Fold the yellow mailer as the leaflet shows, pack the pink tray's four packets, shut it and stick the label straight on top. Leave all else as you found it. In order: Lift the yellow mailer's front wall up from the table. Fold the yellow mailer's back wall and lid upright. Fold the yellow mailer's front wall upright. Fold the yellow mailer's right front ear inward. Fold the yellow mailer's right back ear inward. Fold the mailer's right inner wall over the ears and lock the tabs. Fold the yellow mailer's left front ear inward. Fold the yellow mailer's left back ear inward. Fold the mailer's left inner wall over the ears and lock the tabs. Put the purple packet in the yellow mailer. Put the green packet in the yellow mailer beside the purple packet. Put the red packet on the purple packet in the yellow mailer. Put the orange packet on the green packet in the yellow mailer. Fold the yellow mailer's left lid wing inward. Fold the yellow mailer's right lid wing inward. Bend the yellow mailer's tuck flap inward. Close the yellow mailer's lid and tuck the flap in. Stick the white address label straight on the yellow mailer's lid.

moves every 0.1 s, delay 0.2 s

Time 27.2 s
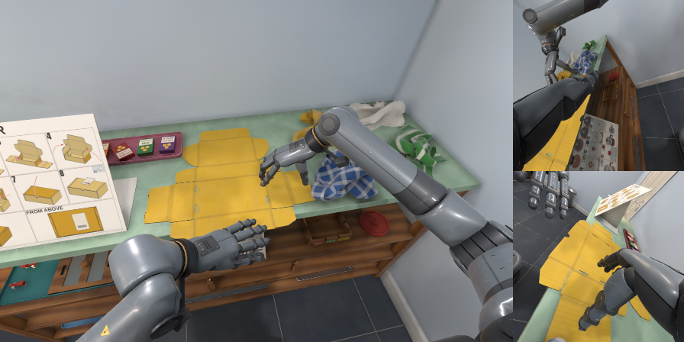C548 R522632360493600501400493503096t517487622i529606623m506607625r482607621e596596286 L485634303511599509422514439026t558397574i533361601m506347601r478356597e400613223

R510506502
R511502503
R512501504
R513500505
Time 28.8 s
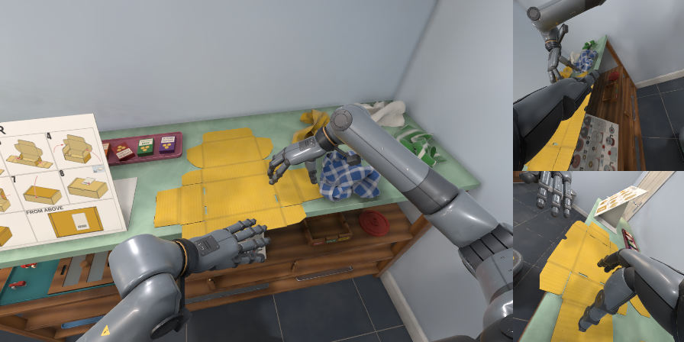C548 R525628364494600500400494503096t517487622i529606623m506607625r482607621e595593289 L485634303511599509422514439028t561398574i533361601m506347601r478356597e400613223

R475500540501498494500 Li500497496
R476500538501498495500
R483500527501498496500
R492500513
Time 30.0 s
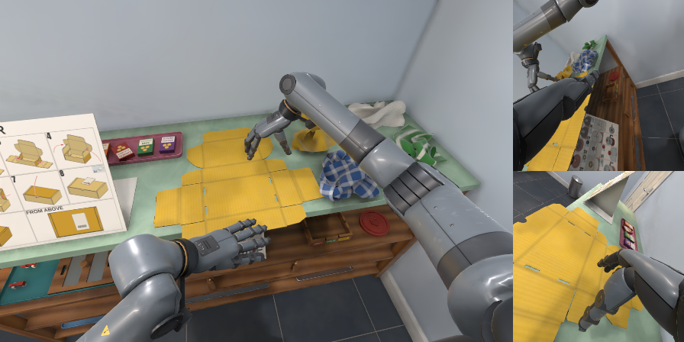C548 R511626388505600500400505498096t517487622i529606623m506607625r482607621e569583311 L485634303511599509422514439027t558397574i533361601m506347601r478356597e401613223

hold
R510502483500500502500 L494502517499498502500
R521503467500500505500 L489505533497496504500
R528505460499500506500 L487506540496494505500
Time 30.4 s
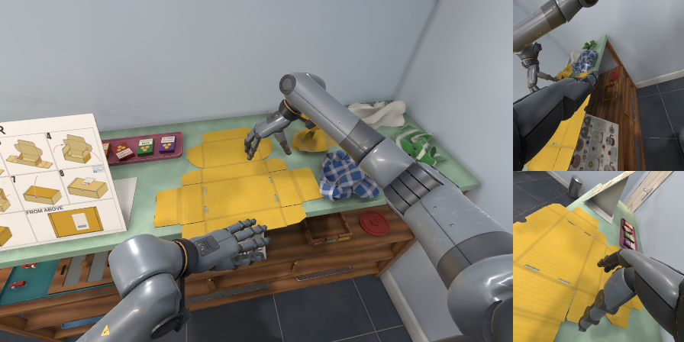C548 R511626388505600500400505499096t517487622i529606623m506607625r482607621e569583311 L485634303511599509422514439027t557397574i533361601m506347601r478356597e400613223

R528505460499500505500 L488506540496494505500
R526505461499500505500 L487507538496494505500
R524505464499500505500 L487508534496495504500
R520510473499500504500 L491515522498497502500
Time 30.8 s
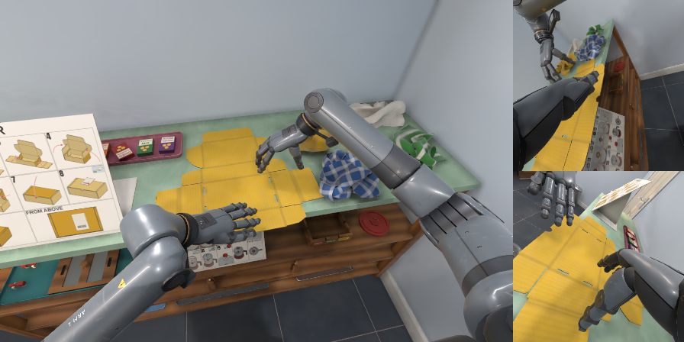C548 R521629370498600501400498498096t517487622i529606623m506607625r482607621e590592294 L479637320503600503426504433027t557397574i533360601m506347601r478356597e403613240

R516515484 L497521509
R511517493 L499521502
R507514497e504500496 L499516500
R503509499 L499509500
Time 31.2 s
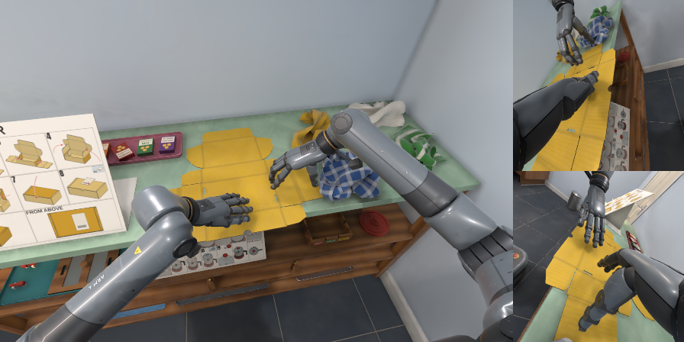C548 R529633361493600500400493498096t517487622i529606623m506607625r482607621e597595285 L476644328500600500429500430027t557397574i533360601m506347601r478356597e404614243

L500504500
hold
Li500497496
Lm500501501
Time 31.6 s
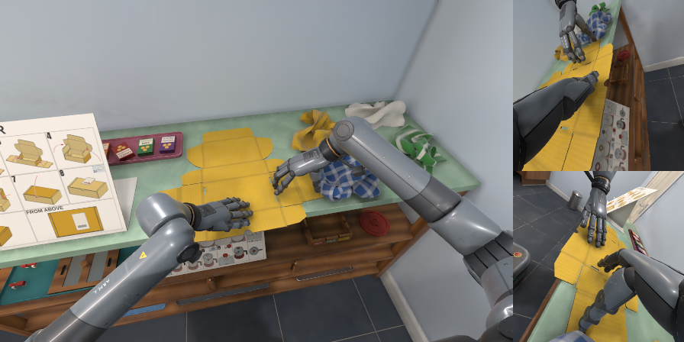C548 R530637360493600500400493498096t517487622i529606623m506607625r482607621e597595285 L476647329501600501429501430027t557397574i533360600m506347601r478356597e405614242

Li500496495
L500501500
R501500500 L500503500i501496494
R501501501 L500505500i500497496m500501502
R503502501 L499505500i500498498
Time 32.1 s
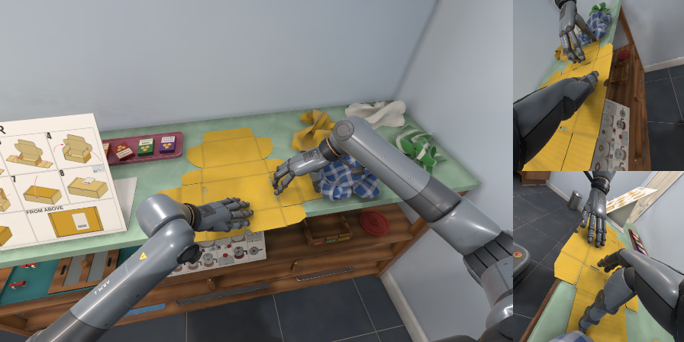C548 R530637360493600500400493498096t517487622i529606623m506607625r482607621e597595285 L476647329501600501429501430028t557397574i533358598m506346600r478356597e405614242

R505502502 L497505500m500503503
R508501503 L495504499m500504504
R509501504 L493504499i500498498
R510500504 L491503499r500500499
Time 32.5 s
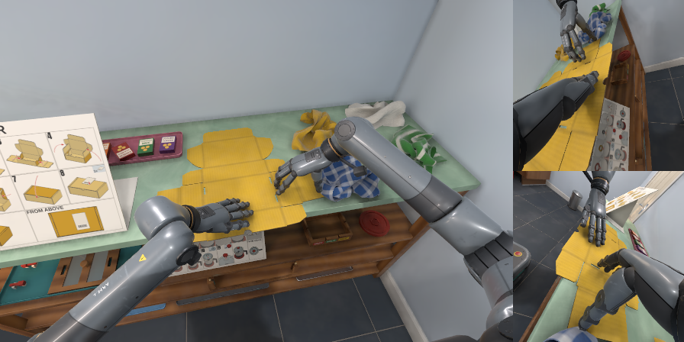C547 R532637361493600500400493498096t517487622i529606623m506607625r482607621e598595285 L476648329501600502429502430030t557397574i533357596m506344598r478355597e404614241

R510500504 L491503498r500501500
R511501504 L494503499m500505506r500501501
R510501503 Lm500506507
R505500502t499497499 L498502500r500500501
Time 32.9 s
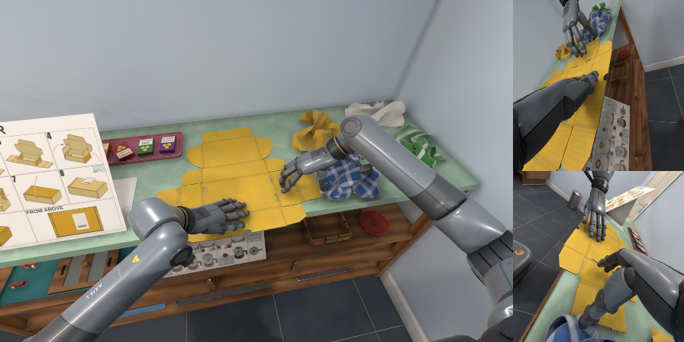C548 R536637362493600500400493499096t518489622i529606623m506607625r482607621e598594285 L473648328501600502428502430031t557397574i533356595m506344597r478355596e403613240

R498498501 Lm500506508r500501501
R491493500 L498501500m500507508r500501501
R486486500 L498497499m500508509r500501501
R482478504t500501500 L499487498m500509509
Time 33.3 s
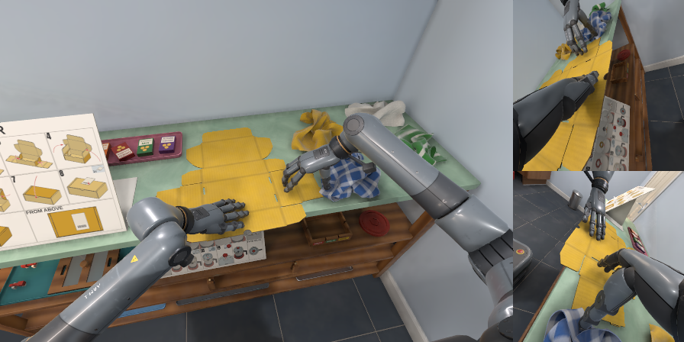C548 R536636363493600500400493499096t517486622i529606623m506607625r482607621e598593285 L472648328501600502428502430030t557397574i533356596m506345598r478356597e402613239

R479473510 L502478495m500507508
R476480521500499498500 L509480485500501499500m500502502
R472491530500498495500 L516488474502503497500m500496496e502504482
R470498535500497494500 L519496466504504496500m500495495
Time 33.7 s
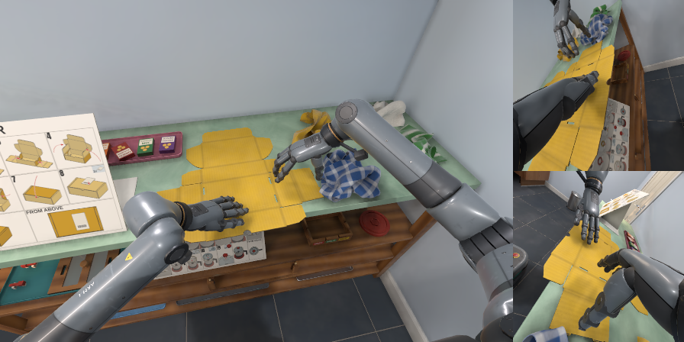C548 R529627366493600500400493498096t517487622i529606623m506607625r482607621e596592289 L473642326501600501429501430026t557397574i533356596m506353607r478356598e401612240

R469500537501497495500 L521498463504505496500m500496496r500499499
R470501537501498495500 L522500462504505496500m500498498
R473501534501498495500 L521500465504504496500
R483501521 L515500475502503497500
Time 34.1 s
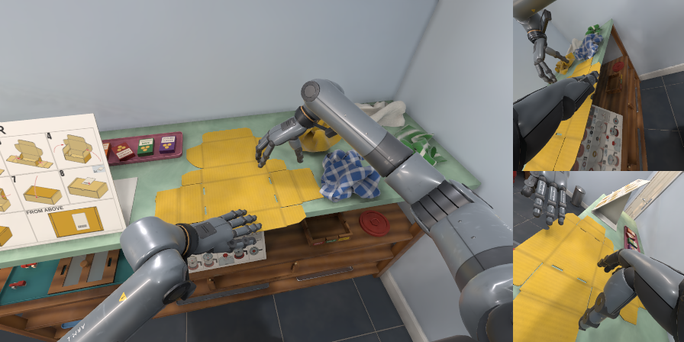C548 R517626381501600499400501494096t517487622i529606623m506607625r482607621e581587304 L482640312507600506425509435029t557397574i533356596m506348602r478356597e402614230

R494500507502500499500 L507500486501502498500
L503500494
hold
R500501500500500500500
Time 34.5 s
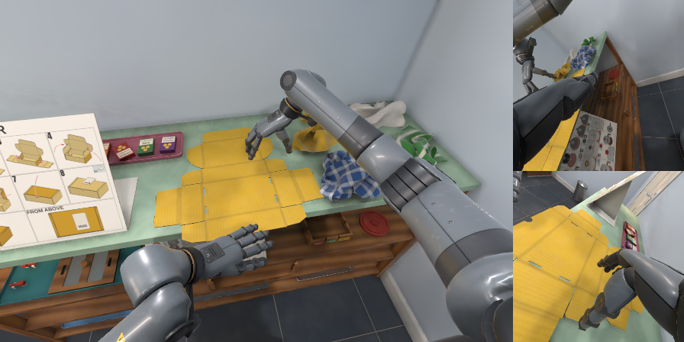C548 R512626389505600500400505493096t517487622i529606623m506607625r482607621e568582312 L487640302511599509423514438029t557397574i533356596m506347602r478355597e403614221

hold
hold
hold
hold
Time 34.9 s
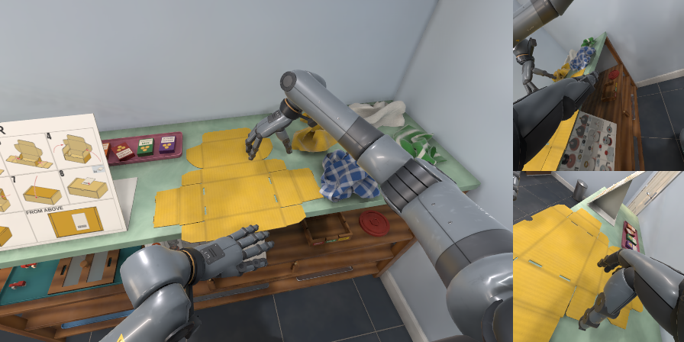C548 R512626389505600500400505493096t517487622i529606623m506607625r482607621e568582312 L487640302511599509423514438029t557397574i533356596m506347602r478355597e402614220

hold
hold
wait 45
R506514501 L506517500500497500500
R511527502 L511534500501495499500
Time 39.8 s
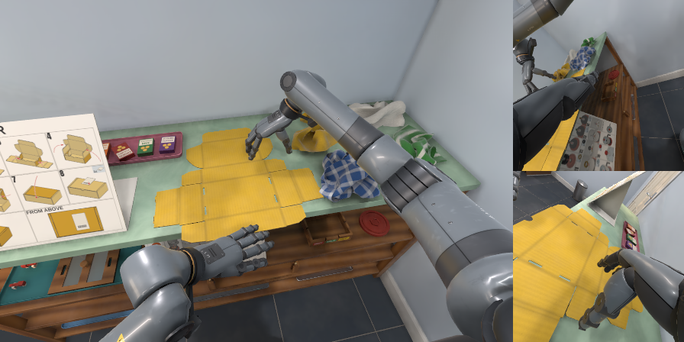C548 R512626389505600500400505493096t517487622i529606623m506607625r482607621e568582312 L487640302511599509423514438029t557397574i533356596m506347602r478355597e402614221

R510528502 L513541499501494498500
R505519501 L513538499502494498500
R501512500 L508527502502496499500
R500508500 L503515506501497500500
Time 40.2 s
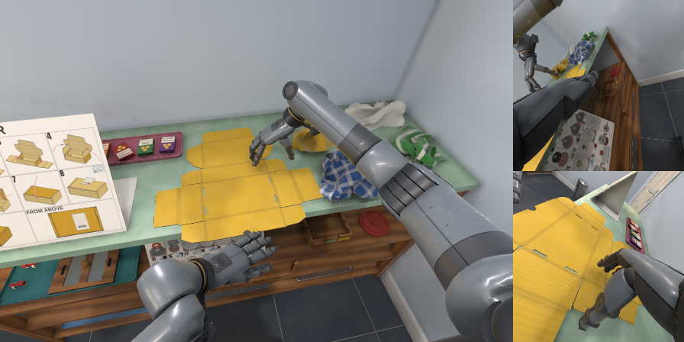C548 R515635389505600500400505493096t517487622i529606623m506607625r482607621e567584311 L490651302512599510427516434029t557397574i533356596m506347602r478355597e408617216

R500505500 L498506515
R500505500 L496502521
L496500520
L497499513
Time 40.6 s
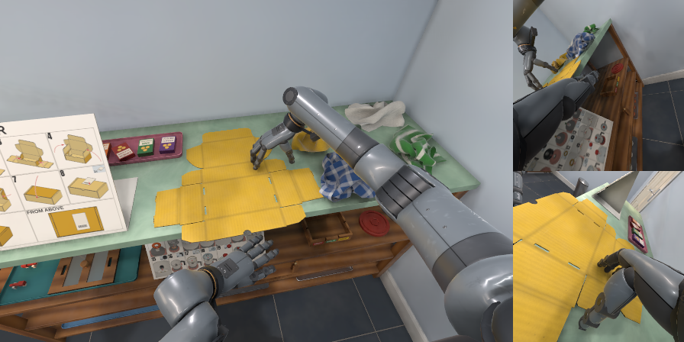C547 R515638390504600501400504493096t517487622i529606623m506607624r482607621e566585312 L492659306512598513430517430029t557397574i533356596m506347602r478355597e412619216

L498499507
Rm500501501
hold
hold
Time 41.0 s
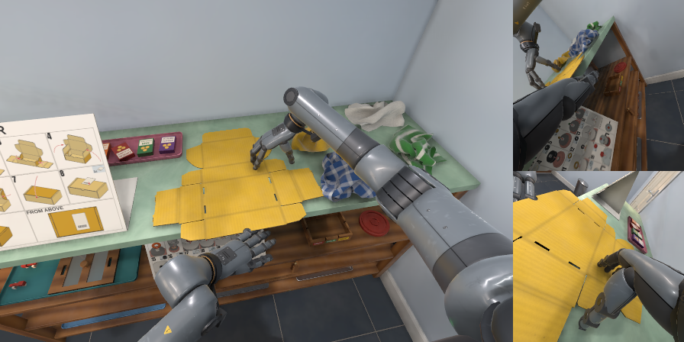C547 R515638390504600501400504493096t517487622i529606623m506607624r482607621e566585311 L491659311512598513430517430029t557397574i533356596m506347602r478356597e412620221

R500505500 L500489500
R500506500 L499478501500501500500r500501500
R500507500 L498471505500502500500
L496467510500503500500
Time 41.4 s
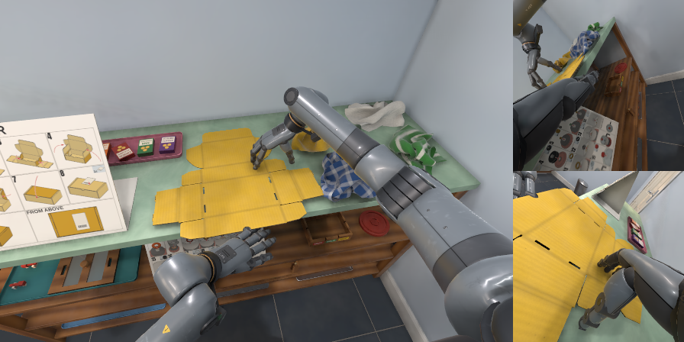C547 R515638390503600501400503493096t517487622i529606623m506607625r482607621e566585311 L491656311512598513430517430029t557397574i533356596m506347602r478356597e412620221

L496464512500503500500r500501501
Rm500502500 L495462514500503500500
L494463516500504500500
L494466517500504500500r500499499e495495527
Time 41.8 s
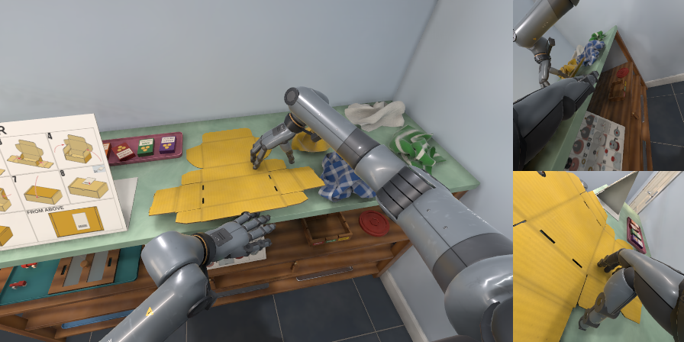C547 R515638390503600501400503493096t517487622i529606623m506606624r482607621e566585312 L490642315512598512428518433029t557397574i533356596m506347602r478358599e408618228

Rm500502501 L496478512r500498498
hold
Lr500497498
hold
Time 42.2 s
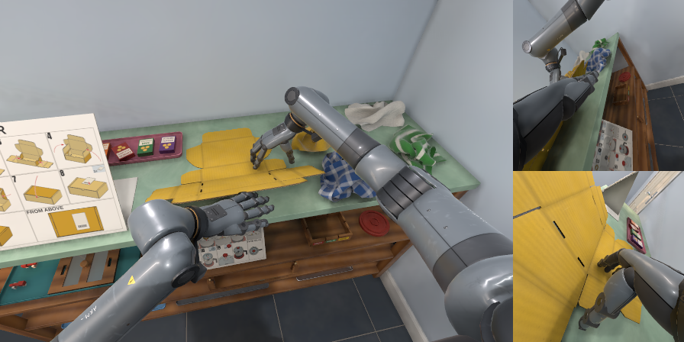C547 R515638390502600501400502493096t517487622i529606623m506607624r482607621e566585311 L488630320513598512425517436029t557397574i533356596m506347602r478359600e406616238

Lr500496496
Lr500496495
Rm500502501 Lr500497496
hold
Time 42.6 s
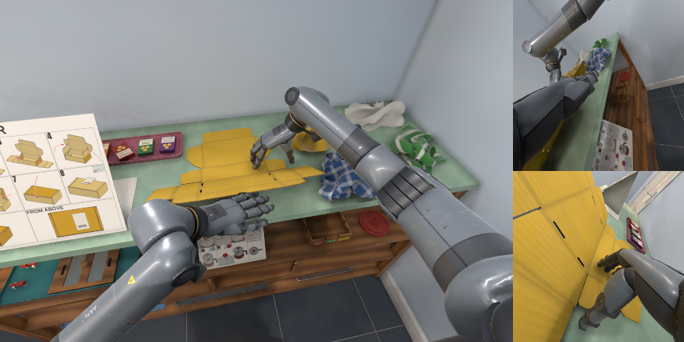C547 R515638390502600501400502493096t517487622i529606623m506607624r482607621e566585312 L488630320513598512425517436029t557397574i533356596m506347602r478355596e406616238

hold
Lr500498497
hold
Lr500499498
Lr500501500
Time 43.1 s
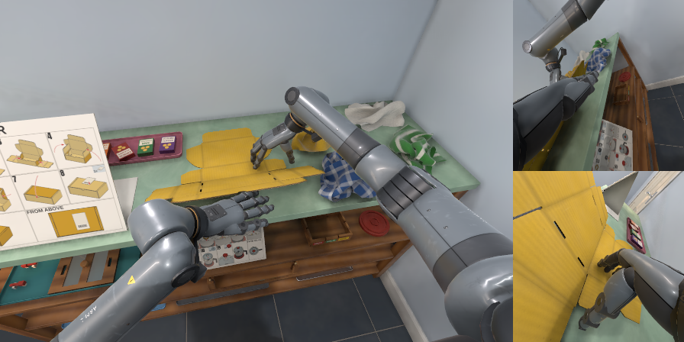C547 R515638390502600501400502493096t517487622i529606623m506607625r482607621e566585312 L488630320513598512425517436029t557397574i533356596m506347602r478353594e406616238

Lr500501501
hold
Lr500500501
Lr500501501
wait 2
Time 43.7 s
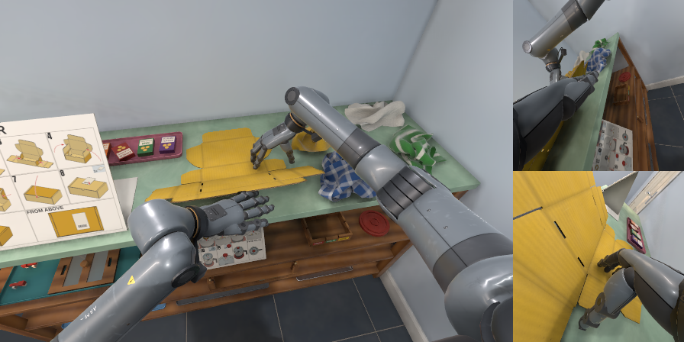C547 R515638390502600501400502493096t517487622i529606623m506607625r482607621e566585312 L488630320513598512425518436029t557397574i533356596m506347602r478355596e406616238

hold
Lr500499500
Lr500499499
Lr500499499
Rm500502500
hold
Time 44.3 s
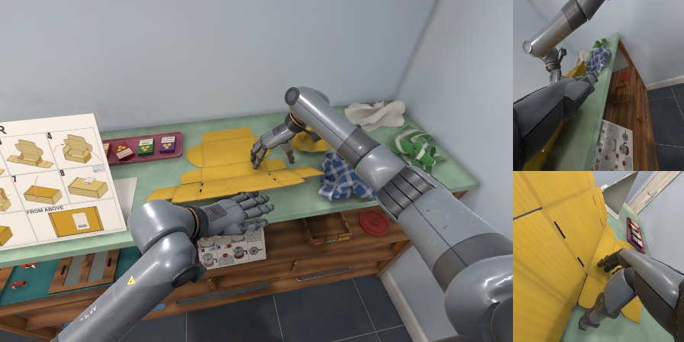C547 R515638390502600501400502493096t517487622i529606623m506607625r482607621e566585311 L488630320513598512425518436029t557397574i533356596m506347602r478357599e406616238

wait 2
Lr500496495
Lr500496494
Lr500496494
Lr500496494
Lr500496493
Rm500501500 Lr500496493
Lr500496492
Lr499495491
Rm500501501 Lr499495491
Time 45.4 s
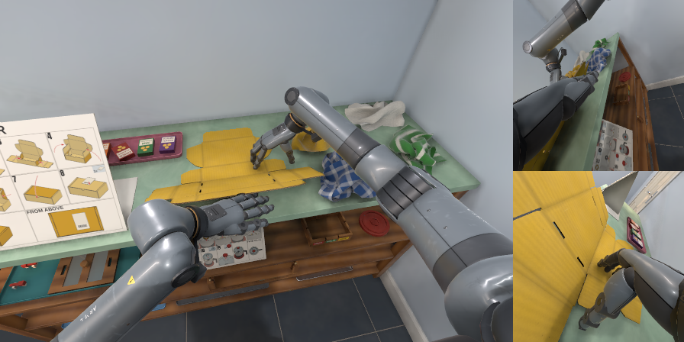C547 R515638390503600501400503493096t517487622i529606623m506608624r482607621e566585311 L488630320513598512425518436029t557397574i533356596m506347602r478356598e406616238

Lr500499495
Lr500499497
hold
Rm500501501 Lr500498499
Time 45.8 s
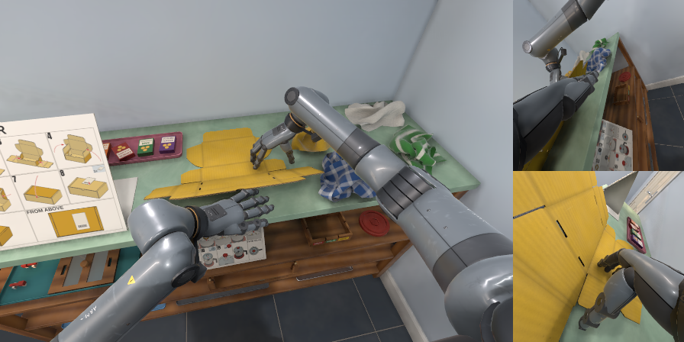C547 R515638390503600501400503493096t517487622i529606623m506607624r482607621e566585311 L488630320513598512425517436029t557397574i533356596m506347602r478354591e406616238

Lr500499500
Lr500500501
Lr500501502
Lr500501502
Rm500500501 Lr500501502
Lr500500502
Lr500500501
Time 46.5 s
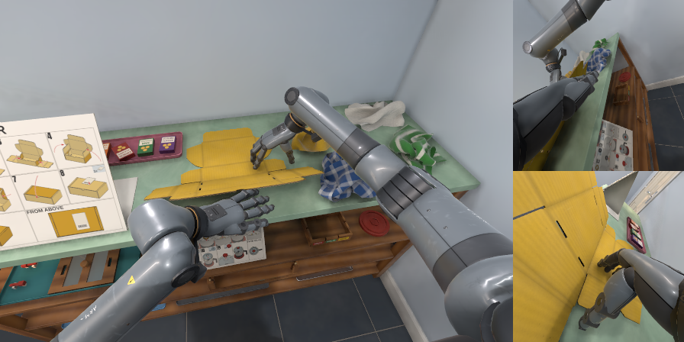C547 R515638390503600501400503493096t517487622i529606623m506608624r482607621e566585312 L488630320513598512425518436029t557397574i533356596m506347602r478354593e406616238

Lr500501502
hold
L499498504r500501501
L496485515499501499500
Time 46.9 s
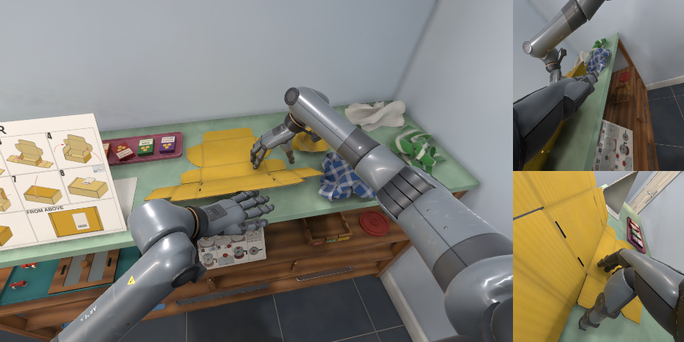C547 R515638390503600501400503493096t517487622i529606623m506607625r482607621e566585311 L488630320513598512425518436029t557397574i533356596m506347602r478355596e406616238

L492472527499503499500
L490468535500504500500
L489470539500504500500r500499500
L488474542500504500500
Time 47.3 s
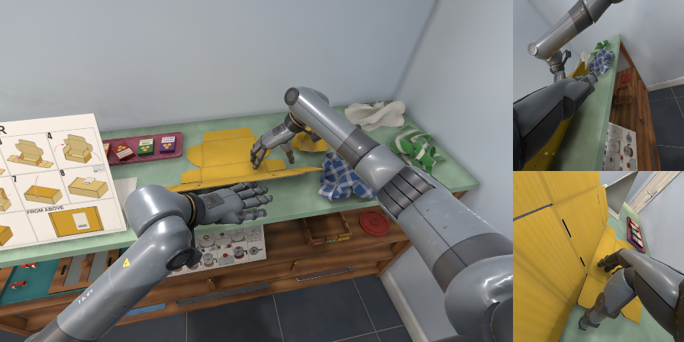C547 R515638390503600501400503494096t517487622i529606623m506607625r482607621e566585312 L487624325513598511424518438029t557397574i533356596m506347602r478357598e405614245

L488480542500503499500r500499498
L490487533500502499500
L494493521
L497497511r500497495
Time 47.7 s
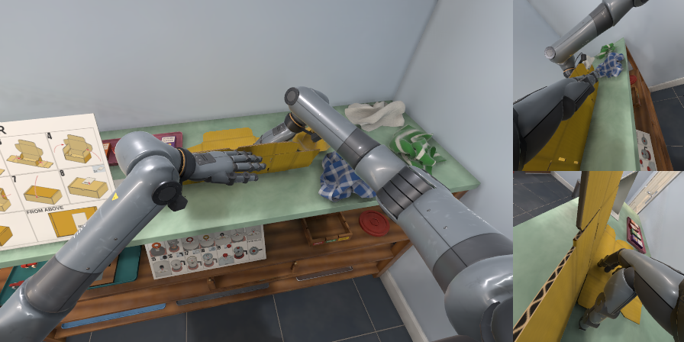C547 R515638390502600501400503493096t517487622i529606623m506607625r482607621e566585311 L482612344514598510419517443029t557397574i533356596m506347602r478357599e405605263

L499500502r500496494
L503505488r500496493
L507510475500497500500r500495493
L510518462500496500500r500496493e500519467
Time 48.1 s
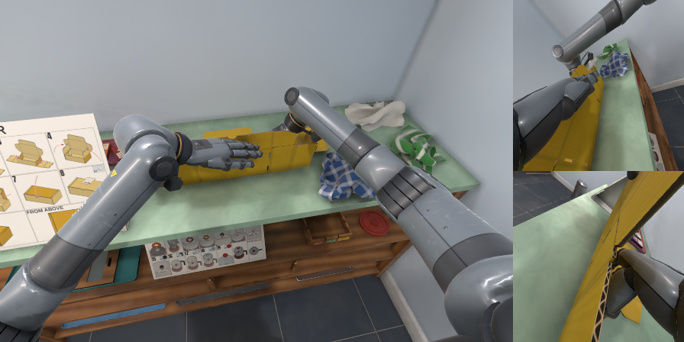C547 R515638390503600501400503493096t517487622i529606623m506607625r482607621e566585311 L481611347514598510419517444029t557397574i533356596m506347602r478359601e405604265

Rm500500501 L512525455500495500500r500496493
L513533455500495500500r500497494
L512537460500496500500r500497494
L510531470499497500500r500498494
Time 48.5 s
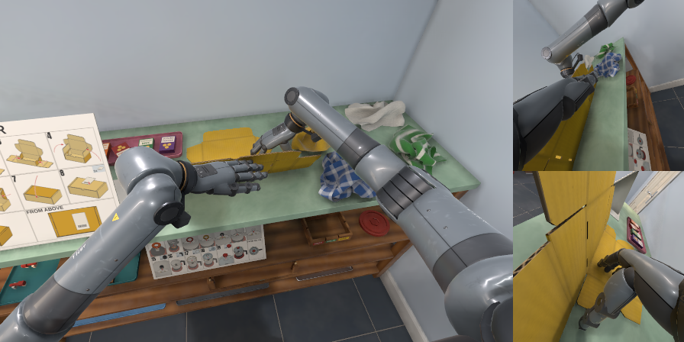C547 R515638390503600501400503493096t517487622i529606623m506607625r482607621e566585311 L485618332514598511422518440029t557397574i533356596m506347602r478356598e405611252

L507519478499498500500r500499498
R500506500 L507507474r500501501
R501502500 L507497468499499501500
R507484499 L502479486496500504500
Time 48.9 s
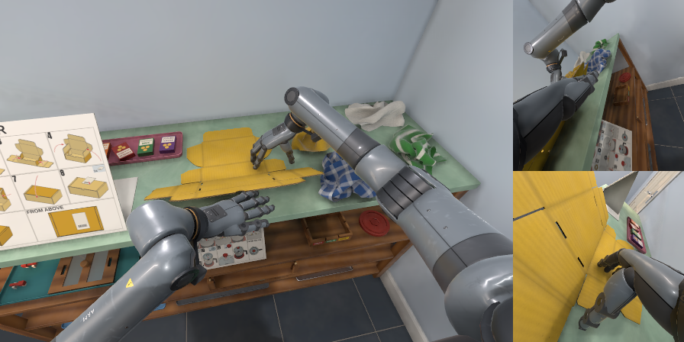C547 R515638390503600501400503493096t517487622i529606623m506607625r482607621e566585312 L489630318513598512426518436029t557397574i533356596m506347602r478355595e406616236

R513464498m500499500 L496463509493502508500
R523460499 L493460522492504509500
R530470498m500500499 L493469525492503508500e509487555
R534476495498502500500 L493489532494501507500e510489541
